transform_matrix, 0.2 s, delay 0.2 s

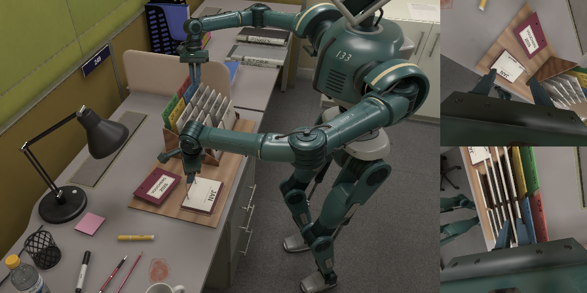R 475 -397 254, 8 34 -94, 84 -53 -12, 13. L 606 76 229, 8 -34 -94, -3 -94 33, 70. Base. Camera 703 883 1047, -18 -72 -67, -96 26 -2
right matrix: 0.535 0.841 0.078 0.475 0.778 -0.527 0.343 -0.397 0.329 -0.122 -0.936 0.254; gripper: 0.013
left matrix: 0.997 -0.029 0.078 0.606 -0.002 -0.942 -0.335 0.076 0.083 0.334 -0.939 0.229; gripper: 0.070
base: 0.000 0.000 0.000

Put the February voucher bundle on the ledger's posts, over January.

right matrix: 0.543 0.838 0.055 0.473 0.775 -0.525 0.352 -0.422 0.324 -0.149 -0.934 0.218
